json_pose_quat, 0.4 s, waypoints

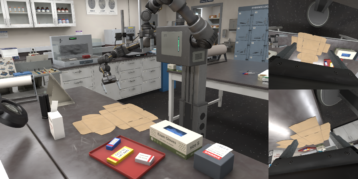R 462 -321 110, 2 66 -75, -99 11 7, 110. L 313 -49 451, 0 0 -100, 0 100 0, 110. Base. Camera 1174 1160 582, -50 -82 -28, -84 53 -4
{"right": {"position": [0.462, -0.321, 0.110], "rotation": [0.238, -0.616, 0.705, 0.260], "gripper": 0.110}, "left": {"position": [0.313, -0.049, 0.451], "rotation": [0.000, 0.000, 1.000, 0.001], "gripper": 0.110}, "base": [0.000, 0.000, 0.000]}

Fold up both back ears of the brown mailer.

{"right": {"position": [0.505, -0.224, 0.087], "rotation": [0.225, -0.851, 0.438, 0.181]}}
